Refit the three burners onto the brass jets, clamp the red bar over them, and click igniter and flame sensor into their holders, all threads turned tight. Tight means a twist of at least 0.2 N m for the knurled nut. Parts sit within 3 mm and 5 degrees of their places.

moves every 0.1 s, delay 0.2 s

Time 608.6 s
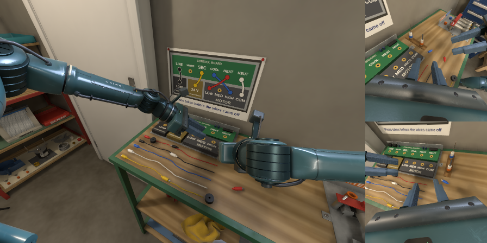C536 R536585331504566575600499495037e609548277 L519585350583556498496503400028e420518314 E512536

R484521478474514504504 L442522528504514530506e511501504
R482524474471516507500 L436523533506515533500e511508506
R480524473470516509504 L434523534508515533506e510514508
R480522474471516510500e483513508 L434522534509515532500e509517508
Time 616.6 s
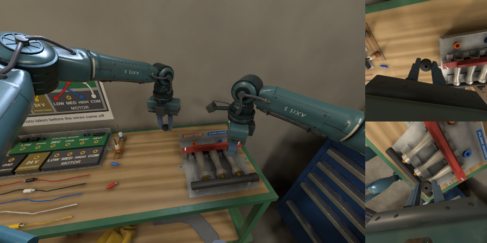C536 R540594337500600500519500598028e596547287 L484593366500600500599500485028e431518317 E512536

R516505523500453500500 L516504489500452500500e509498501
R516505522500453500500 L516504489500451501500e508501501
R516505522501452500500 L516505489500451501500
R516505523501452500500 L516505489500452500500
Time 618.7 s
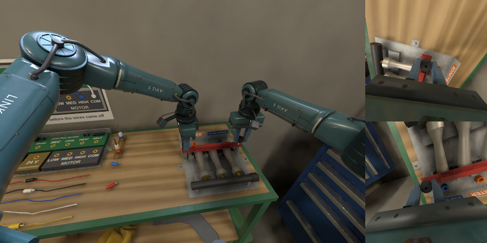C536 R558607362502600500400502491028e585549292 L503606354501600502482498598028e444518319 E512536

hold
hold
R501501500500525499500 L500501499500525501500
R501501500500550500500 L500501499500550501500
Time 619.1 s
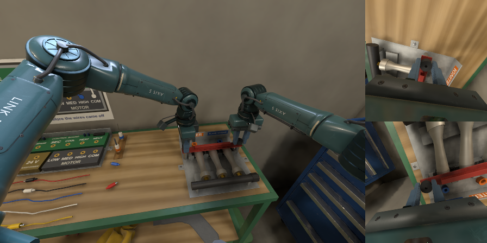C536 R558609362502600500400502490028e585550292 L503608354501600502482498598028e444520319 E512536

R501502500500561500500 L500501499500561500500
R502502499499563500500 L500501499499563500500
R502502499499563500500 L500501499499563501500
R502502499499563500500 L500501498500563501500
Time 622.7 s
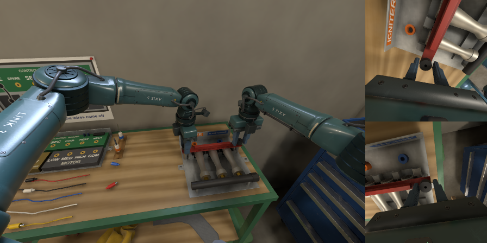C536 R558610362500600499595500532035e585552292 L503608354500600499540499408035e439532321 E512536

R500500500500438500500 L500500500500438500500e502491499
R500500500500438500500 L500500501501438500500
R501500500500437500500 L501500501501437500500
R501500500500437500500 L501500500500437500500
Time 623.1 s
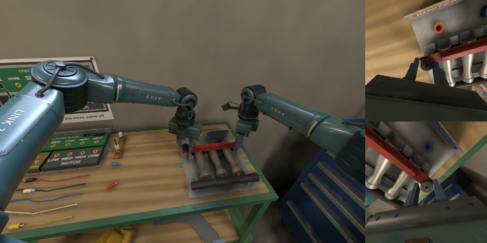C536 R558610362501600499535501594035e584551292 L503609354501600499596498473035e439530321 E512536

R501500500500438500500 L500500500500438500500
R500500500500438500500 L500500500500438500500
R500500500500438500500 L500500500500438500500e506488497
R500500500500438500500 L500500500500438500500
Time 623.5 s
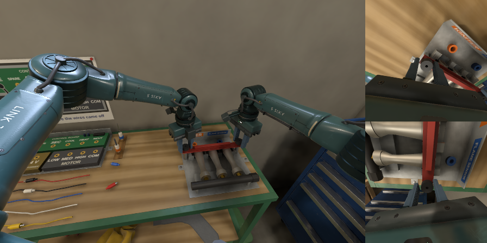C536 R558610362502600499448502585035e584551292 L503609354502600501581498559035e440527321 E512536

R500500500500438500500 L500500500500438500500
R500499501500446500486 L500500500500446500486
R500500500500487500500 L500499500500488500500
R500500500500533500500 L500500500500533500500
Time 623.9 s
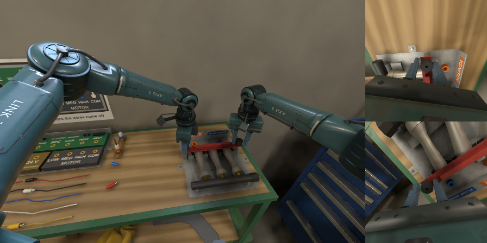C536 R558610362502600500401502514034e585550292 L503608354501600502505498600035e443522320 E512536

R501500500500558500500 L500500499500557500500
R501500500500563500500 L500500499500562500500
R502500499499563500494 L500500498500562500500
R502500499499564500500 L500500498500563500500
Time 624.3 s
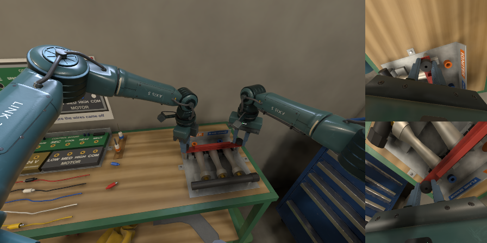C536 R557610362502600500416502554026e585550292 L503608354501600502547498588027e442524320 E512536

R502500499500564500500 L500500498500563500500
R502500499500564500500 L500500498500563500500e497506501
R503500498499564500500 L499500498500563501500
R503500498499564500500 L499500497500563501500
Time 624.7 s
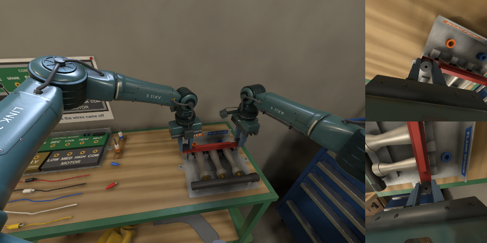C536 R557610362501600499489501599026e584550292 L503608354502600500598498518027e440528320 E512536

R502500498499564500500e502507497 L499500497499563501500
R502500497499564500500 L498500498499562500500
R502501497499563500500 L499500499499562500500
R502501497499563500500 L499500499500562500500
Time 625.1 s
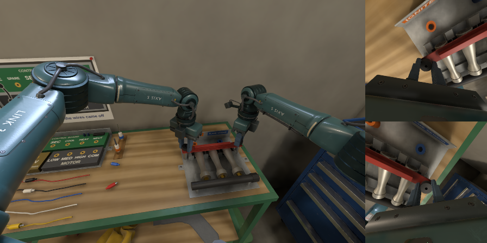C536 R557610362500600500572500570026e584552292 L503608354501600499575499434027e439531321 E512536

R502501497499564500500 L499500499500563500500
R501501496499564500500 L498500499499563501500e499504500
R501501496499563501500 L498501499499562501500
R501501497499563501500 L498501499500562501500
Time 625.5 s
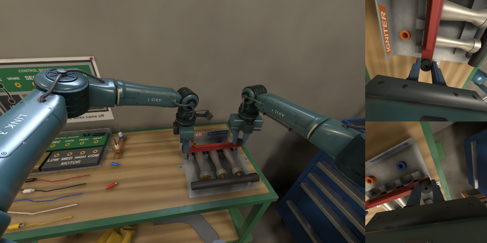C536 R557610362500600501599500487026e584553291 L503609354500600500494500400026e438534321 E512536

R500501497499564501500 L498501499500562501500
R500501497499564501500 L498501499500562501500e499501500
R500501497499563501500 L499501499499562501500
R500501497499563501500 L499501499499562501500
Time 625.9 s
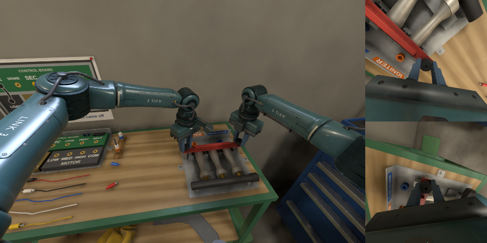C536 R558610362501600502552501414026e585554291 L503608354499600501419500442026e438536322 E512536

R500501498500563501500 L499501499500562501500
R500501498500559500500 L498501499500559501500
R500501498500539500500 L498501499500538501500
hold
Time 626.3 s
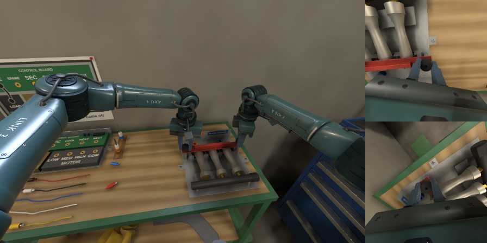C536 R558610362502600502466502406026e585555291 L503608354500600502404499527026e437536322 E512536

R500501499
L498501499500500501500
hold
L500500500500500500500
hold
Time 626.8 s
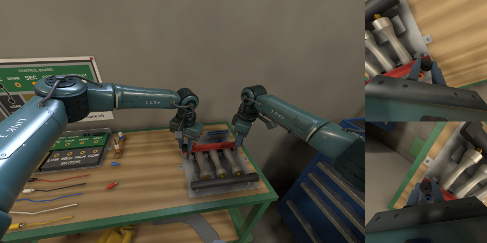C536 R558610362502600502445502416026e585555291 L503608354500600502412499548026e437537322 E512536

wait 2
R499501499500476500510 L498500499500474501510
R499501499500451500509 L498500499499449501509
R499500500500438500500 L498500499500438500500
R500499500500437500500 L500500500500438500500
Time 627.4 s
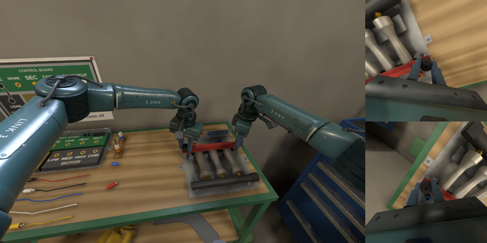C536 R558610362502600501455502411030e585555291 L503608354500600502407499537029e437537322 E512536

R500499500500438500500 L500500500500438500500e503495500
R500500500500438500500 L500500499500438500500
R500500500500438500500 L500500500501438500500
R499500500500437500500 L500501500500437500500
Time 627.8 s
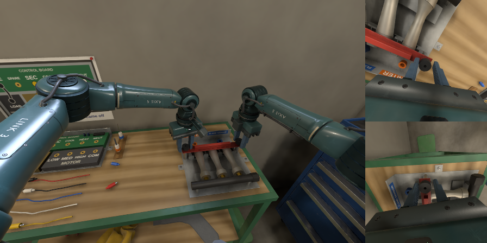C536 R557610362500600501542501409035e585554291 L503609354498600500413499451035e438536322 E512536

R499500500500437500500 L501500500500437499500
R500500500500438500500 L500500500501438500500e500493499
R500500500500438500500 L500500500501438500500
R500500500500438500500 L501499500500438500500
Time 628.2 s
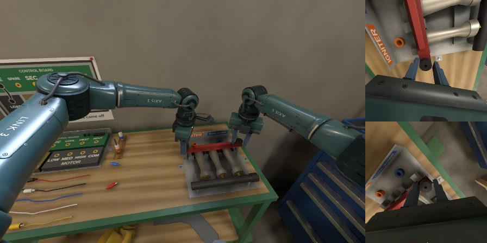C536 R557610362500600500597500476035e585553291 L503609354499600499485499401035e438536322 E512536

R500500500500438500500 L500500500500438500500
R501500500500438500500 L500500500500438500500
R501500500500437500500 L500500500500437500500e501493499
R500500500500437500500 L500500500500437500500
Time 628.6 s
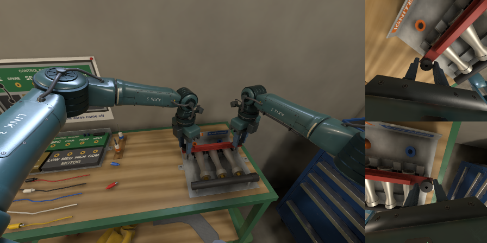C536 R557610362500600499579501561035e584552292 L503609354500600499567499426035e438533321 E512536

R500500500500438500500 L500500500500438500500
R500500500500438501500 L500500500501438500500
R500500500500438501500 L500500500501438500500e504490499
R500500500500438500500 L501500500500438500500
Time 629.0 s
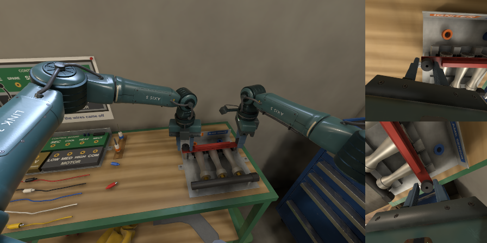C536 R557610362502600499501501600035e584551292 L503609354502600500600498507035e439530321 E512536

R501500500500438500500 L501499500500438500500
R501500500500437500500 L500500500500437500500
R500500500500437500500 L499500500500437500500
R499500500500446500485 L500500500500446500485e506489497
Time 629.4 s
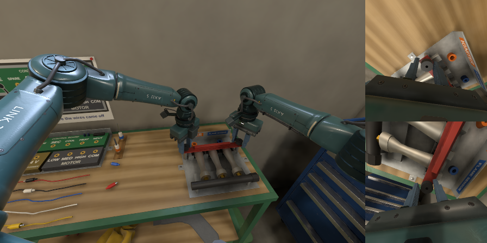C536 R557610362502600499423502563035e584551292 L503609354502600501557498582035e440527321 E512536

R500500500500488500500 L500500500500488500500
R500500500500533500500 L500500500500533500500
R501500500500558500500 L500500499500558500500
R501500500500563500500 L500500499500563500500
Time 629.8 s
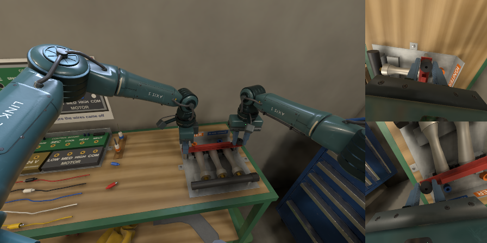C536 R557610362502600500400502506029e584550292 L503609354501600502497498600029e442523320 E512536

R501500500500563500500 L500500498499563500500
R502500500500563499500 L500500498499563500500
R502500499500563500500 L500500497499563500500
R502500499500563500500 L499500497500563501500
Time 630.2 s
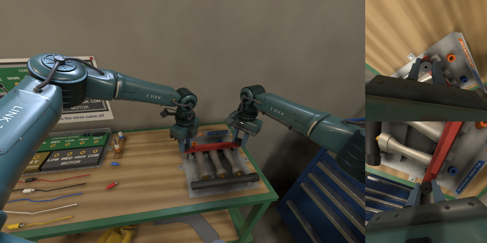C536 R557610362502600499439502579028e584550292 L503609354502600501573498568028e440528321 E512536

R502500498499563500500 L499500497500564501500
R502500498499563500500 L498500497499564501500e500505501
R502500498499563500500 L498500497499563501500
R502500497499563500500 L497500497499563501500
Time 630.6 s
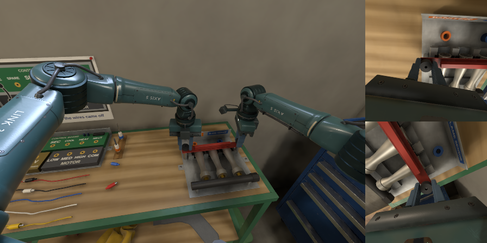C536 R557610362500600499524501597028e584551292 L503609354502600501599498485028e438531321 E512536

R502500497499563500500 L497500497499563501500
R502500496499562500500 L496501497500563501500
R501500496499563500500 L496501498500563501500
R501500496499563501500e503507498 L496501498500563502500
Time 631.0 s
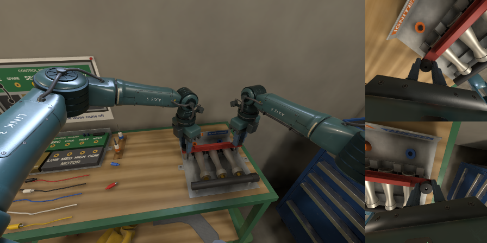C536 R557610362500600500591500542028e584552291 L503609354501600499549499413028e438534321 E512536

R500500496499563501500 L496501499500563502500
R500500496499562501500 L496501499500563501500e499501500
R499500496499562501500 L496501499500563501500
R499500497499563501500 L496501500500563501500
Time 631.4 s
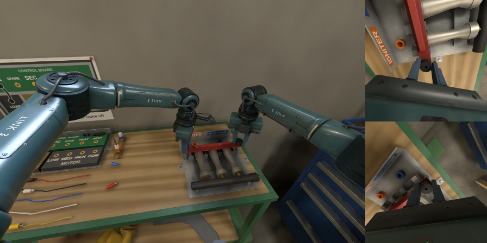C536 R557610362501600502589500455028e585553291 L503609354500600500463500407028e438536321 E512536

R499500497499563501500 L496501500500563501500
R499500497500562501500 L497501501500563501500
R499500498500562501500 L497501501500563501500
R499500498500554501510 L498501501500554501510
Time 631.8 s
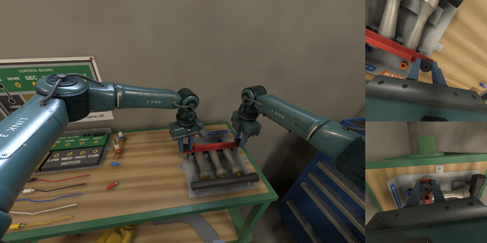C536 R558610362501600501520501402028e584554291 L503609354500600501404500472028e437537322 E512536

R499500499500513500507 L498501501501513501507
R499500500500467500500 L498501500501467501500e502496500
R499500500500443500500 L500500500500443500500
R500500500500438500500 L500499500500439500500
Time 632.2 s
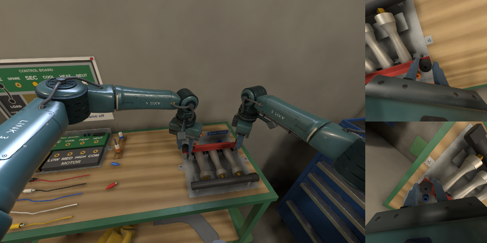C536 R558610362502600501459502409035e585555291 L503609354500600502406499533036e436538322 E512536

R500500500500437500500 L500499500500438500500
R499500500500437500500 L500500500500437500500e503495500
R499500500500438500500 L500500500500437500500
R500500500500438500500 L500500500500438500500
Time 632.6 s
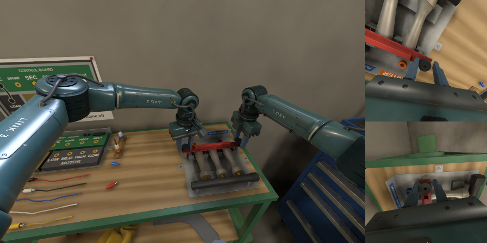C536 R558610362500600501542501409035e585554291 L502609354499600501413499451035e437537322 E512536

R500500500500438500500 L500500499500438500500
R500500500500438500500 L500500500501438500500
R500500500500438500500 L500500500501438500500e500493499
R500500500500437500500 L500500500500437500500
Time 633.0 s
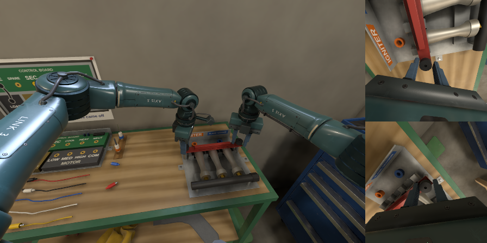C536 R557610362500600500597500476035e585553291 L503609354499600499484499401035e438535322 E512536

R500500500500437500500 L501500500500437500500
R500500500500438500500 L501500500500438500500
R500500500500438500500 L500500500501438500500
R501500500500438500500 L500500500501438500500e501491499
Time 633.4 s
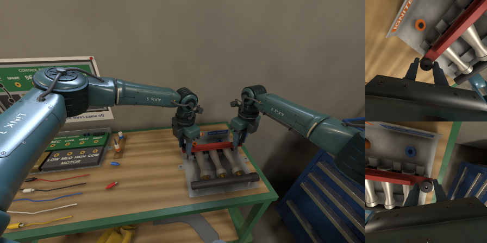C536 R557610362500600499579500561035e584552292 L503609354500600499568499427035e438533321 E512536

R501500500500438500500 L500500500500438500500
R500500500500438500500 L501499500500438499500
R500500500500438500500 L500500500500438500500
R500500500500437500500 L500500500500437500500
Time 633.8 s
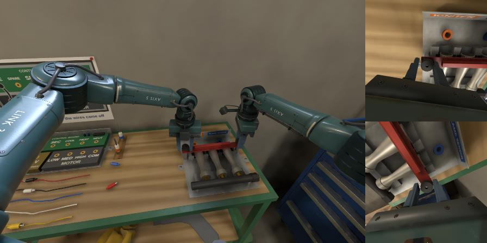C536 R558611362502600499501501600035e583551292 L503609354501600500600499507035e439530321 E512536

R501500500500437500500 L500500500500438500500e504490498
R500500500500438500500 L500500501500438500500
R500499500500438500500 L500500500500438500500
R500499500500442500500 L500499500500442500500
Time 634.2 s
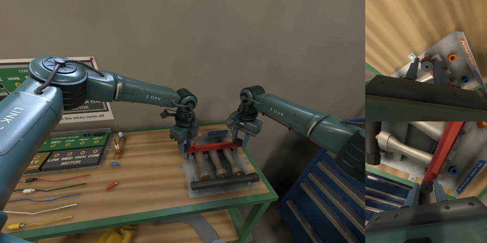C536 R558611362503600500422502563035e584551292 L503609354502600501557498582035e440527321 E512536

R500500500500463500500 L500500500500463500500
R500500500500485500500 L500500501500485500500
hold
hold
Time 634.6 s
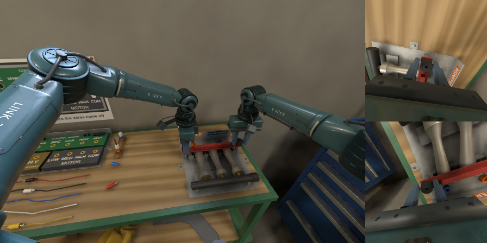C536 R558610362502600501400502493035e585550292 L503609354501600502484498599035e442524320 E512536

R500500500500526500486 L500500499500525500486
R500501500500551500500 L500500499500550500500
R499501500500562500500 L500500500500562500500
R501501499499562500500 L500500499500563500500
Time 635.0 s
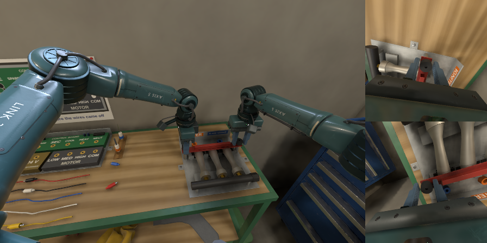C536 R558610362503600500400502502035e585550292 L503609354501600502494498600031e441525320 E512536

R501501499500562500500 L500500498500563500500e497505501
R501501499500562500494 L500501498500563501494
R502501499500563500500 L500501497500563501500
R502501499500563500500 L499501497500562500500
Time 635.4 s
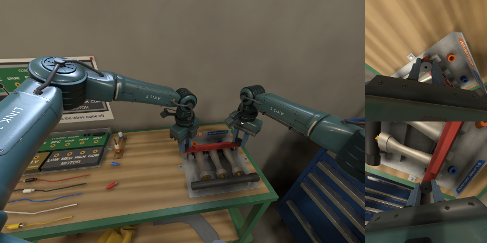C536 R557610362502600499439502579026e584550292 L503609354502600501574498568026e439528321 E512536

R502501498499562500500 L499501497499562501500
R502501498499562500500 L498501497499563501500
R502501498499563500500 L498501496499563501500
R502501497499563500500 L497501497499563501500
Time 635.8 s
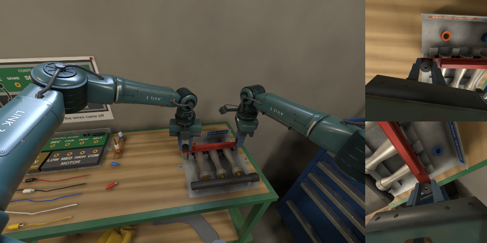C536 R557610362501600499524501597026e583551292 L503609354502600500599498485026e439531321 E512536

R501501497499563500500 L497501497500563501500
R501501497499562501500 L496501497500562501500e499501500
R501501497500562501500 L496501498500562501500
R501501497499563501500e503506498 L496501498500563502500
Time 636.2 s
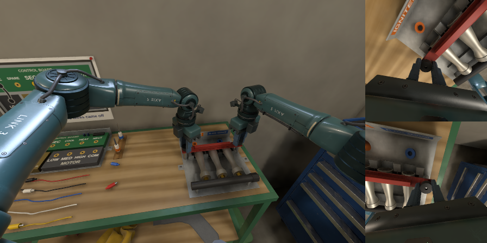C536 R557610362501600500591500541026e584551292 L503609354501600499549499413026e438534321 E512536

R500501497499563501500 L496501499500563502500
R500501497499562501500 L496501499500562502500
R500501497499562500500 L496501500500562501500
R500501497499562500500 L496501500500563501500
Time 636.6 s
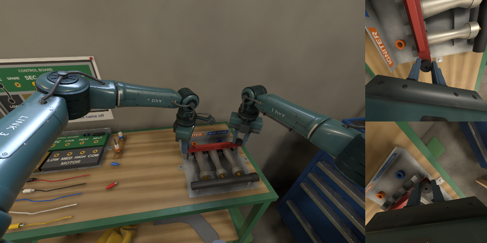C536 R557610362500600501589500454026e584553291 L503609354500600500462500407026e438535322 E512536

R499501497500562501500 L496501500500563501500
R499501498500563501500 L497501501500562501500
R499501498500563501500 L497501501500562501500e499501500
R499501498499554500510 L498501501501554501510
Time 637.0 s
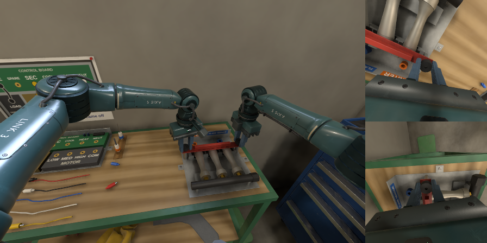C536 R558610362501600502520501402026e585554291 L503609354500600501404500472026e437537322 E512536

R499501499499512500509 L498501501501513501509
R499500500500467500500 L498501501500468501500
R500500500501443501500 L500500500500443500500
R500500500500438500500 L501500499500438500500e503495500
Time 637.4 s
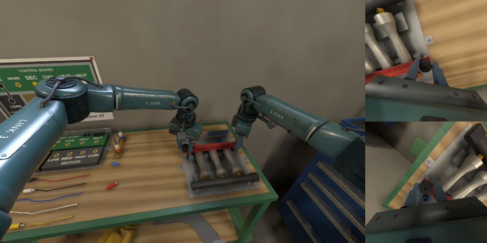C536 R557611362502600501459502409035e584554291 L503609354500600502406499533035e437538322 E512536

R500500500500437500500 L500500499500438500500
R499499500500437500500 L500499500500438500500
R500500500500438500500 L500500500500437500500
R500500500500438500500 L500500500500437500500
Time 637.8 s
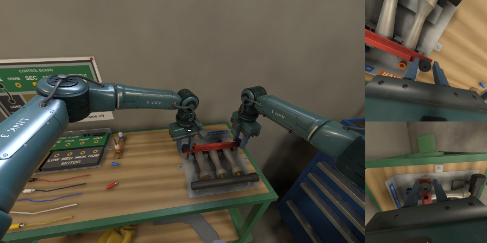C536 R557611362501600501542501409035e585554291 L503609354499600500413499451035e438537322 E512536

R500500500500438500500 L500500500500438500500e500494499
R500500500500438500500 L500500500500438500500
R500500500500437500500 L501500500501438500500
R500500500500437500500 L501500500501438500500
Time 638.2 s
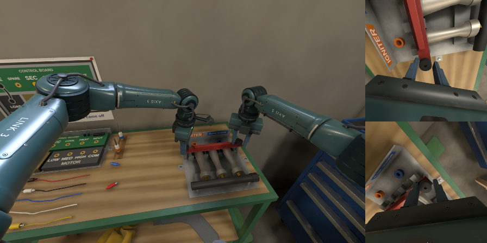C536 R557611362500600500597500476035e585553291 L502609354500600499484499401035e438536322 E512536

R500500500500438500500 L500500500500438500500
R500500500500438500500 L500500500500438500500e500494499
R500500500500438500500 L500500500500437500500
R500500499500438500500 L501499500500437500500
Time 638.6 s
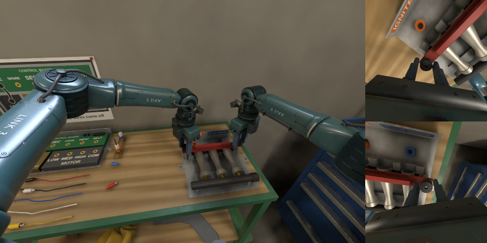C536 R557611362501600499579500561035e584552292 L503609354501600499567499426035e438534322 E512536

R501500499500438500500 L500500500500438500500e502492499
R501500500500438500500 L500500500500438500500
R500500500500438500500 L500500500500438500500
R500500500500437500500 L500500500500438500500
